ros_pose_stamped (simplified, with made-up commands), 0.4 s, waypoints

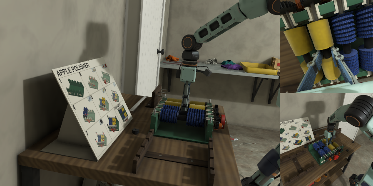R 519 35 75, 0 0 -100, 9 100 0, 28. Base. Camera 571 1194 400, 12 -96 -23, -99 -14 7
pose: {position: {x: 0.5190, y: 0.0348, z: 0.0749}, orientation: {x: 0.047, y: 0.999, z: 0.000, w: 0.001}}
gripper: {position: 0.0276}
base: {forward: 0.0000, left: 0.0000, turn_left: 0.000}

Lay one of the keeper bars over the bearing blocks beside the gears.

pose: {position: {x: 0.5190, y: 0.0345, z: 0.0868}, orientation: {x: 0.045, y: 0.999, z: 0.000, w: 0.001}}
gripper: {position: 0.0340}
base: {forward: -0.0001, left: -0.0001, turn_left: 0.000}
